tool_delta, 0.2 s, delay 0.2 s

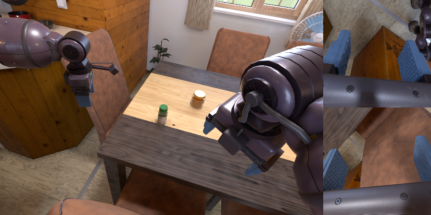R 165 252 195, 12 96 25, 63 12 -77, 94. L -222 373 457, 0 100 0, 18 0 -98, 68. Camera 587, 7 66 75, 99 -10 0

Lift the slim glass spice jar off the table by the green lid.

R523458507516528483500 L571486506500500535500
